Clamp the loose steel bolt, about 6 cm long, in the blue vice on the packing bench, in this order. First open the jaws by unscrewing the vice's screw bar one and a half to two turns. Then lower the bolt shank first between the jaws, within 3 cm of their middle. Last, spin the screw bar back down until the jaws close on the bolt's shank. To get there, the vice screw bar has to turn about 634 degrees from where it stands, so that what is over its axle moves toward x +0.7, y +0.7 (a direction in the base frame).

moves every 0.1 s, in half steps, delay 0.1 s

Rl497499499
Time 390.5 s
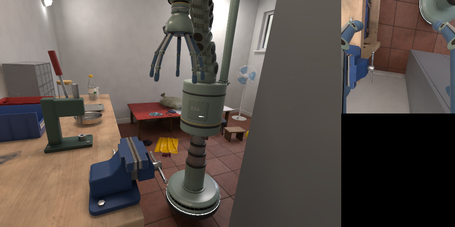C518 R508515403500600500592500461182t500400692i595469692m559581692r441581692l405469692e527431450

Rl481494491
Rl481494491
Rl481494490
Rl482494488
Rl483494488
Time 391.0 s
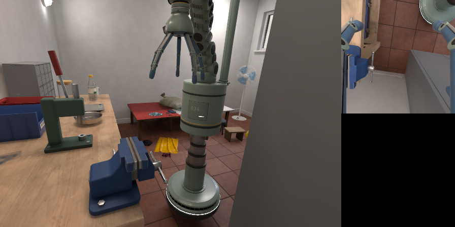C518 R508515403500600500592500461182t500400691i595469692m559581692r441581692l382462681e527431450

Rl485495488
hold
hold
hold
R506524492498502503500
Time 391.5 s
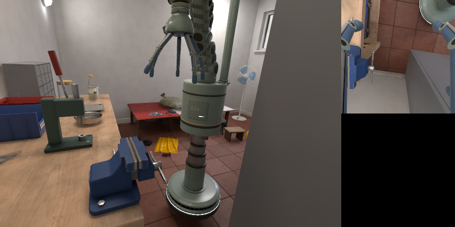C518 R508515403500600500592500461182t500400691i595469692m559581692r441581692l364456667e527431450

R514550483493504507500
R523578469489506512500
R524596463484508516500
R528610458483510518500
R529612459483512518500
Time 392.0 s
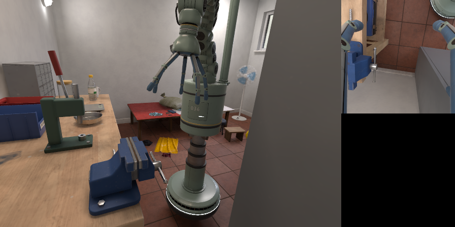C518 R512533395491599492590505456182t500400691i595469691m559581692r441581692l364456667e535435447

R528614458483510518500
R525614455481510518500
R524612453481510518500
R522612452481510518500
R519614453481510518500
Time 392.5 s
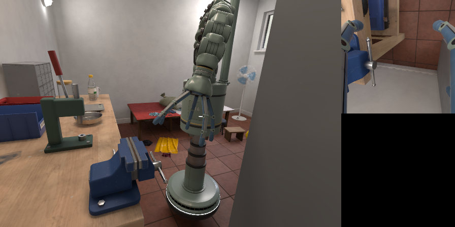C518 R517563383474595481584512447182t500400691i595469691m559581692r441581692l364456667e550454438

R521612451481508518500
R515608459483506515500e509612482
R507596464486504510500e493596481
R497576476489502505500e480576487
R488554485
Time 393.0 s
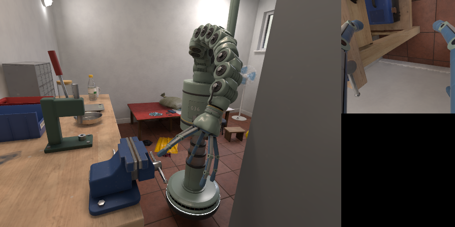C518 R520589371459587472578517439182t500400691i595469691m559581692r441581692l364456667e554483432

R489530495
hold
hold
hold
R502522487
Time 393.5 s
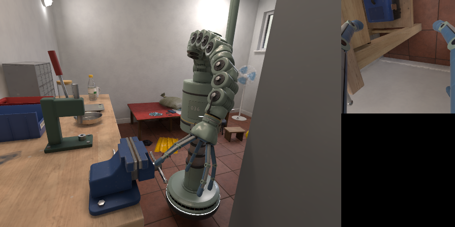C518 R518595370459586470578515439182t500400691i595469691m559581692r441581692l364456667e550490431

R501544477
R501568481
R499582497
R495582518
R487576542l506502506
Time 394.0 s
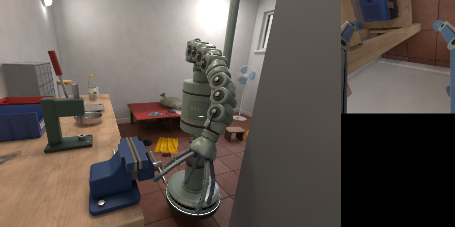C518 R518609367459586470578516439182t500400691i595469691m559581692r441581692l358454662e546503427

R478560565l512504510
R472536582l514505512
R467504586l517505514e506464528
R465476585l515505512e526442522
R469446568l509503507
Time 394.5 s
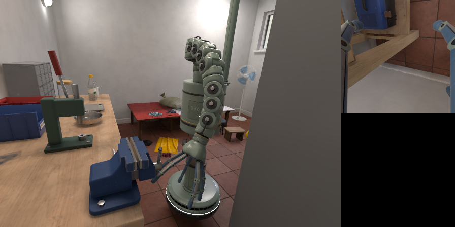C518 R513618383460586469580517442182t500400691i595469691m559581692r441581692l372459673e546506433

R475428548l493498495
R484418521l483494487
R496416499l483494488
R512422479l482494488
R526432464l482494488
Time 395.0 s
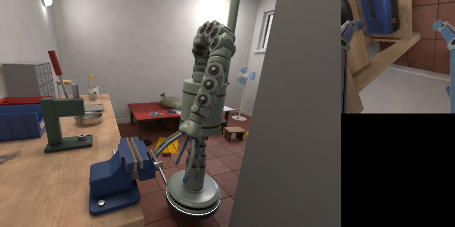C518 R510600391460586469579515440182t500400691i595469691m559581692r441581692l386463682e555487436

R531450446l483494488
R532470430l483494487
R532490423l483494487
R534510424l483495486
R527534431l488496489
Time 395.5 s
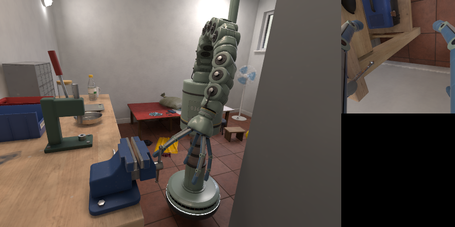C518 R517592377460587471576514437182t500400691i595469691m559581692r441581692l367457670e555479428

R514556442l498499497
R509578465l503501502
R501590488l505502505
R497588519l505502505
R486580546
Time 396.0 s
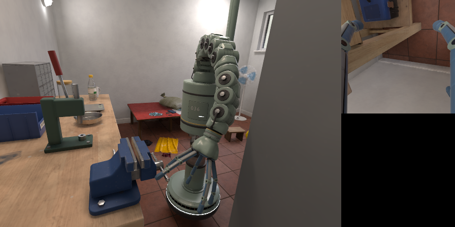C518 R519609367458586470577516438182t500400692i595469691m559581692r441581692l357453660e555497422

R477558567l507502507
R471536584l510503509
R467504586l512504511
R465476585l513504511
R467448567l513504510
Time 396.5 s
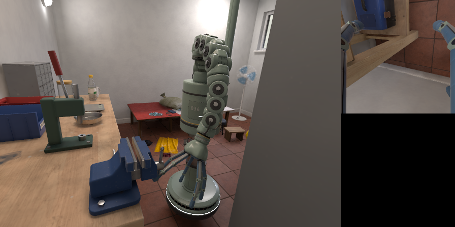C518 R514617383459586469580517442182t500400691i595469691m559581692r441581692l366456668e551503428

R472432549l504501503
R482430527l489496491
R492434509l483494487
R502442494l483494487
R507444483l483494487
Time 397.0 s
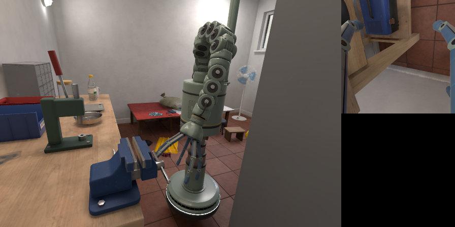C518 R511602392460586469579515441182t500400692i595469691m559581692r441581692l382462680e556488435

R509456482
R512468486l483494487
R519484496l485495488
R528498509l488496490
R539508524l491497492
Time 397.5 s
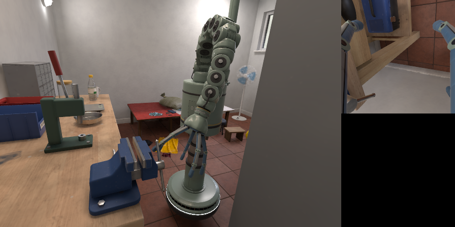C518 R515594390460587470578515439182t500400691i595469691m559581692r441581692l364456667e557479433

R548510529
R533508519l500500499
R511504509l504501503
Rl505502504
Rl502501502
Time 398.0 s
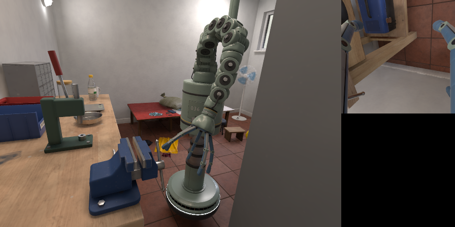C518 R522596394460586470578515439182t500400691i595469691m559581692r441581692l363455665e568481437

hold
hold
Rt500480490i495502500m497496500r503496500l514505511
Ri480506506m488483506r512483506l517505513
Rt500484491i480506505m488483505r512483505l516505511
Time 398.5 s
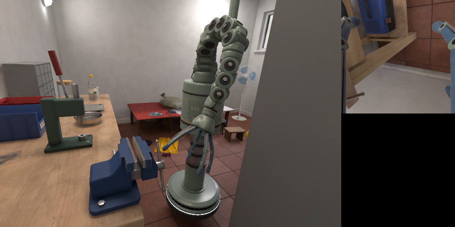C518 R522596395460586470578515439182t500387686i591470692m556578692r444578692l372458673e568481436

Rt500495497i480507504m488483504r512483504l508503505
Ri480507503m490486502r513483503
Ri480507502m491488501r513483502l501500501
Ri480507501m493490500r513483501
Ri480507500m495493499r512483500
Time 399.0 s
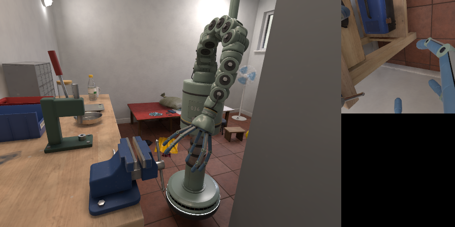C518 R522596395460586470578515439152t500378680i557482699m538552698r465548699l383462680e568481436

Rt500501501i480507499m495494499r512483499
Ri480506497m496494498r512483497
Rt500501501i480506496m496494498r512483496
Rt500500501i484505496m496494498r510486496
R499496502501502498500i488504496m496494498r508489496
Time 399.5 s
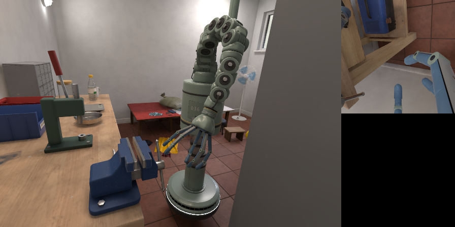C518 R522596395460586470578515439120t500379681i524492695m530542695r485521695l383462681e568481436

R494478516501510496500t500498500m496494498
R488456533498520492500t500496498m496495497
R468436548497534486500t500494497
R447426547496544481500t500493496
R422438537497548476500t500494496
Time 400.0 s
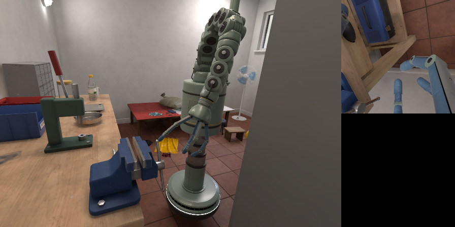C518 R517586402462589475566508425111t500373679i515495692m524534691r491513692l383462681e563470438

R402452517497550476500t500495496e335444524
R383470499498548477500t500497498e341476522
R376482485497544479500t500498499e362502516
R376488477495542482500
R374490476496540485500
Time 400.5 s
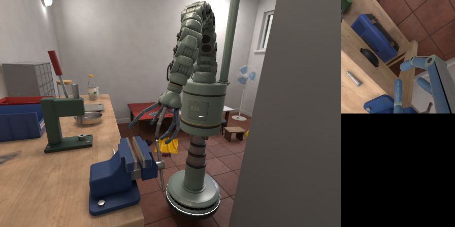C518 R490577405475596487530495405115t500366675i515495692m524534691r491513692l383462681e523459445

R379492477496538488500e431536488
R387494475495538489500e442536476
R403504472495534489500e442546471
R423516468496528492500e450560471
R438526463496524492500e455574475
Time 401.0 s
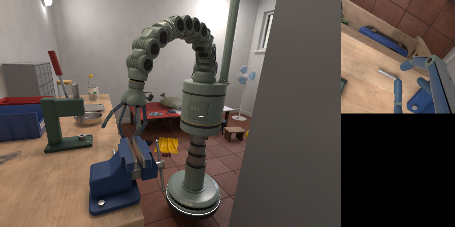C518 R461576400486599491495491401115t500366675i515495692m524534691r491513692l383462681e502469442

R452530463494522494500e462576482
R463534468494520494500e467582488
R479526477e482558495
R493514488497504501500
hold
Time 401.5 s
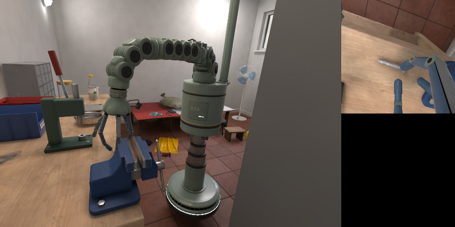C518 R452583393491599492479490403115t500366675i515495692m524534691r491513692l383462681e492490437

hold
R497514501
R496526502
R496532502
R497528501
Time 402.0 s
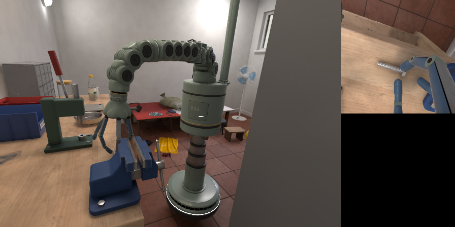C518 R452587393491599492479490403115t500366675i515495692m524534691r491513692l383462681e492492437

R498516499
R499504497
hold
hold
R500500500i491503499r505493499
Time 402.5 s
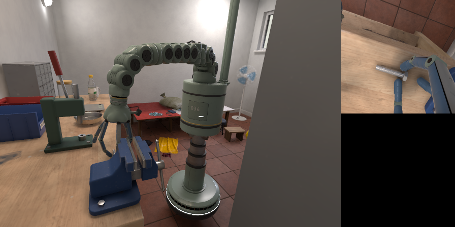C518 R452590393490599491479489403115t500366675i515495692m524534691r491513692l383462681e492495437

hold
Rt500501501r504494500
Ri494502500r503496500
Ri491503499r505493499
Ri489504498r507491497
Ri486504495r508489495
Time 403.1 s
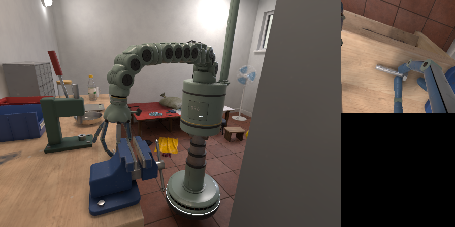C518 R452590393490599491479489403110t500367676i509497693m524534691r495508693l383462681e492495437

Ri484505493r509487493
Ri485505493
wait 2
R500492500
R500480500
R500464500
R499454502
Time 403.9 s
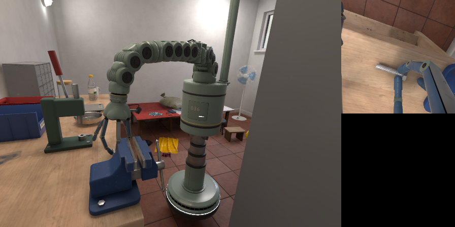C518 R452587393490599491479489403110t500367676i508497693m524534691r495507693l383462681e492493437

R500458500
R500470500
R500484500
hold
hold
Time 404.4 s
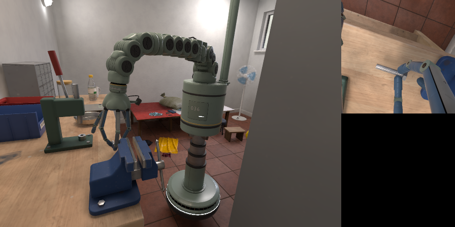C518 R451579393490599491479489403110t500367676i508497693m524534691r495507693l383462681e492486438

hold
R509476497486500493500
R519454493469498484500
R526436493459496478500
R527432489455496475500
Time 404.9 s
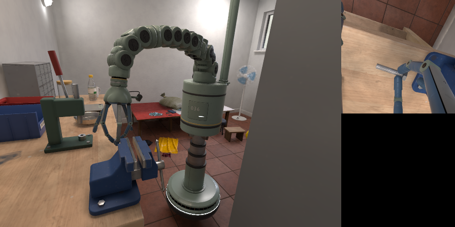C518 R455572391497597477478477405110t500367676i508497693m524534691r495507693l383462681e490478443

R528430483453498473500
R530432479453498473500
R532440471452496475500
R533446464450494474500
R535452458451494472500
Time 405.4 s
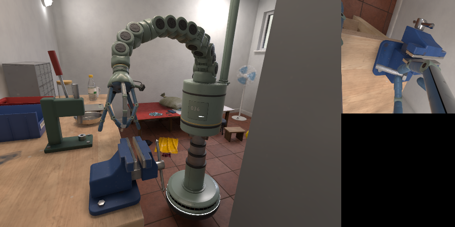C518 R464554383518577438472444422109t500367676i508497693m524534691r495507693l383462681e483467462

R533462450453496473500
R533478447452496475500
R530498451452496475500
R522520457457498478500
R513530466465500484500
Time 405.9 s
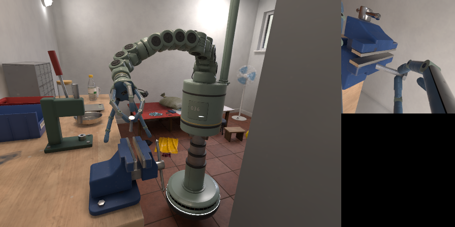C518 R474545368534539414459424449110t500367676i508497693m524534691r495507693l383462681e481484465

R509524482481500489500
R503510495
R498500499497500501500
hold
hold
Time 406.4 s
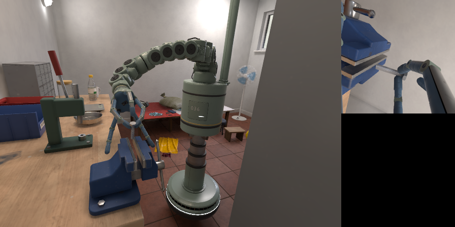C518 R475548365537526411455421459110t500367676i508497693m524534691r495507693l383462681e481499462

R502510501
R502522501501500498500
R500532500
R500538500
R500540500
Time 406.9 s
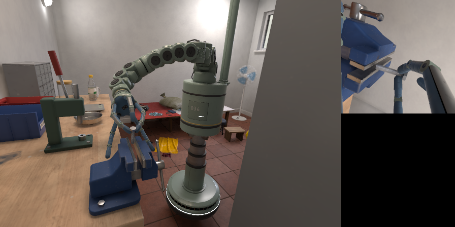C518 R476553365537526411454421458110t500367676i508497693m524534691r495507693l383462681e481503461

R500536500
R500526500
R502520501
R502512501
hold
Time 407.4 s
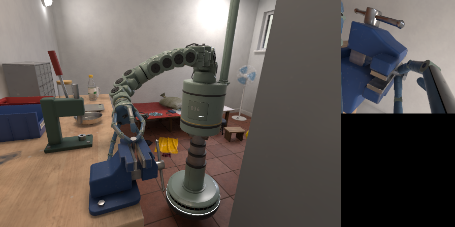C518 R476561365537526411454422458110t500367676i508497693m524534691r495507693l383462681e481510460

hold
hold
Rt500511507i509497500r494508500l491497494
Ri508497499r495507499l483494487
Ri508497499r495507499l483494488
Rt500501501i510497500r494509500l490497492
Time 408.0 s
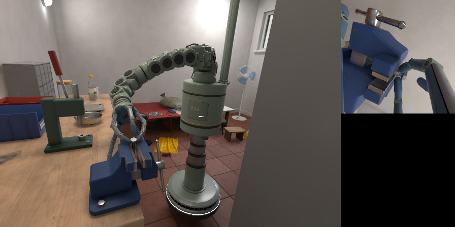C518 R476561365537526411454422458107t500376682i513496693m524534691r492511692l374459675e481511460

Rt500499500i508497500
Rl499500499
Rt500501500
Rt500502500i501500499
Rt500502500r500500499
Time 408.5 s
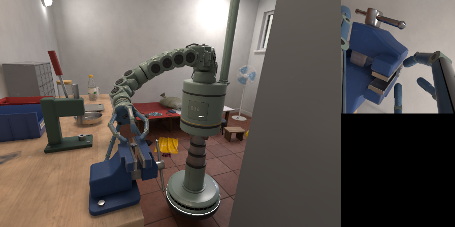C518 R476561365537526411454422458114t500377683i523492692m524534691r486520692l364456667e481511460

hold
hold
R499482519
R503466538502498504500
R517464540508492520500
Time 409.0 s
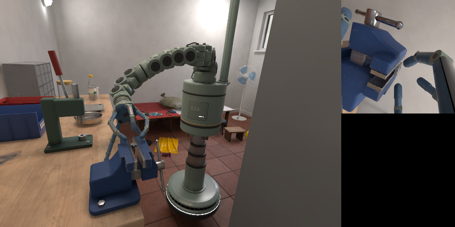C518 R475559367536526411454421458112t500379683i524492691m524534691r486520691l364456667e481509461

R531470530516484537500e534414511
R542480523520482542500
R545488523521482540500
R547494519521484538500e532416514
R547494517519484537500e516414520
